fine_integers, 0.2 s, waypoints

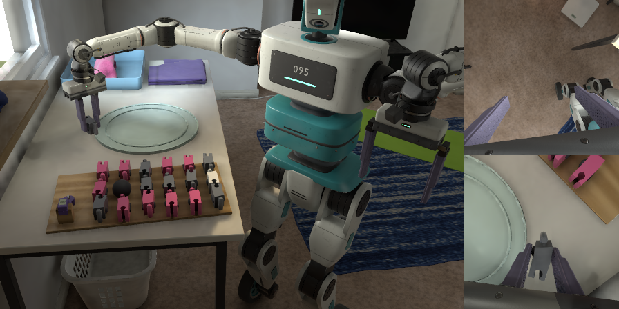R 416 -628 102, 1 0 -100, 100 -10 1, 38. L 319 353 276, 0 0 -100, 0 -100 0, 128. Base. Camera 1151 555 821, -67 -52 -53, -63 78 3
41635,-62819,10211,23200,21083,73,3779,31863,35276,27617,31406,10,2,12800,0,0,0

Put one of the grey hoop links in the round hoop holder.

34779,-68426,7195,25766,17888,75,2802,31879,35284,27609,31412,12,0,12800,-1,-1,-4
